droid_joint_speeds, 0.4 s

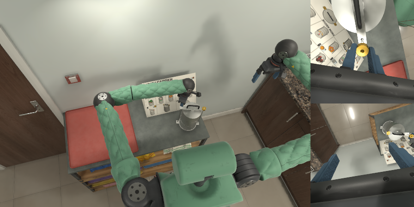R joints 170 82 -133 121 -62 116 -138, 474 -510 694, 0 0 -100, 0 100 0, 110. L joints 85 14 -91 105 84 -89 145, 633 -172 300, 0 0 -100, -80 60 0, 25. Torso joints 874. Base. Camera -71 227 1611, 49 -14 -86, -23 -97 3

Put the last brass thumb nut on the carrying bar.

[0.00, 0.01, 0.00, 0.01, -0.01, 0.00, 0.00, 0.00, -0.03, 0.00, -0.03, 0.00, -0.04, 0.03, 0.00, 1.00, 0.010, 0.000, 0.000, 0.000]
